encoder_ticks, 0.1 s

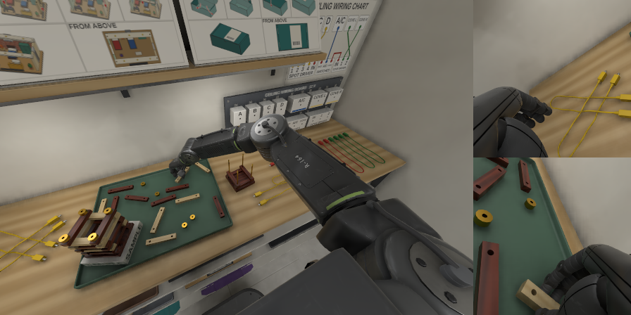R joints 88 12 -119 64 92 -26 15, 635 4 19, 1 -1 -100, 74 67 0, 11, tips 12 28 104, 20 52 105, 5 53 105, -8 34 53, -18 33 48. L joints 36 116 -48 114 89 -40 28, 402 520 203, 0 0 -100, -97 -26 0, 81, tips 13 10 103, 18 -89 104, 3 -90 105, -11 -90 102, -24 -88 86. Torso joints 708. Base. Head -25 44. Camera 128 -33 563, 65 -30 -69, -42 -91 0
3049,2187,693,2772,3091,1748,2214,11,12,28,104,20,52,105,5,53,105,-8,34,53,-18,33,48,2457,3369,1504,3339,3057,1598,2372,81,13,10,103,18,-89,104,3,-90,105,-11,-90,102,-24,-88,86,708,0,0,2048,1764,2548

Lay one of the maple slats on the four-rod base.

3049,2187,694,2772,3091,1748,2214,0,15,45,98,18,43,102,5,45,102,-8,34,51,-17,33,46,2457,3369,1504,3339,3057,1598,2372,81,13,10,103,18,-89,104,3,-90,105,-11,-90,102,-24,-88,86,708,0,0,2048,1765,2548
